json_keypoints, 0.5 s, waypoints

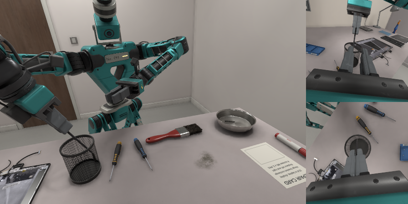R 455 -428 174, -11 40 -91, 97 23 -1, 5. L 408 -254 179, 21 -97 -8, -98 -21 0, 20. Camera 846 -504 369, -64 65 -41, 73 68 -7
{"right": {"points": [468.3, -476.3, 283.2, 443.3, -430.8, 174.4, 467.2, -425.1, 174.0]}, "left": {"points": [382.6, -137.3, 188.7, 388.7, -258.3, 178.5, 427.7, -249.8, 178.6]}}

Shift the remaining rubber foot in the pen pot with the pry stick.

{"right": {"points": [466.3, -469.9, 283.4, 443.5, -423.8, 174.5, 463.3, -419.1, 174.3]}, "left": {"points": [382.5, -137.4, 188.7, 388.6, -258.5, 178.5, 427.6, -250.0, 178.6]}}
